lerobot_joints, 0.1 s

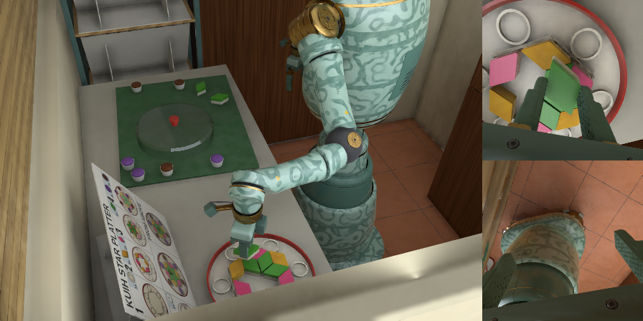R joints 32 44 -70 119 71 -103 101, 293 -175 -7, 0 1 -100, 0 -100 -1, 110. L joints -43 28 79 87 95 -121 -5, -34 680 89, 1 -1 -100, 31 -95 1, 35. Torso joints 377. Base. Camera -429 1288 1034, 41 -61 -67, -83 -56 0
{"right_j1.pos": 31.9, "right_j2.pos": 43.7, "right_j3.pos": -70.4, "right_j4.pos": 118.7, "right_j5.pos": 71.5, "right_j6.pos": -103.2, "right_j7.pos": 101.0, "right_grip.pos": 100, "left_j1.pos": -42.6, "left_j2.pos": 27.6, "left_j3.pos": 79.4, "left_j4.pos": 86.9, "left_j5.pos": 95.0, "left_j6.pos": -121.3, "left_j7.pos": -5.1, "left_grip.pos": 32, "t1.pos": 376.7, "forward.pos": 0.0, "left.pos": 0.0, "turn_left.pos": 0.0}

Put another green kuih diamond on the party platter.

{"right_j1.pos": 31.9, "right_j2.pos": 43.6, "right_j3.pos": -70.4, "right_j4.pos": 118.6, "right_j5.pos": 71.4, "right_j6.pos": -103.1, "right_j7.pos": 100.9, "right_grip.pos": 100, "left_j1.pos": -40.9, "left_j2.pos": 31.0, "left_j3.pos": 81.3, "left_j4.pos": 76.7, "left_j5.pos": 90.1, "left_j6.pos": -117.8, "left_j7.pos": -14.0, "left_grip.pos": 29, "t1.pos": 377.1, "forward.pos": -0.1, "left.pos": 0.0, "turn_left.pos": 0.0}
